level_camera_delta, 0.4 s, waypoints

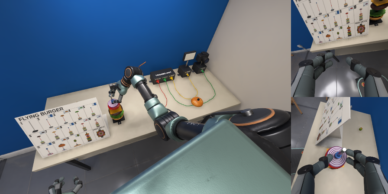R -202 608 464, -59 80 -9, -42 -22 88, 31, tips 0 -25 145, 12 24 147, -12 24 146. L -342 654 38, -36 69 63, 93 27 24, 32, tips 0 25 146, 12 -24 147, -12 -24 147. Base. Head -30 52. Camera 1700, 0 79 62, 100 0 0

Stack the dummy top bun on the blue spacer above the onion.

R538471514500507501499t500500500i500499500m500501500 L501500500500500500501t500500500i500500500m500500500 B500500500
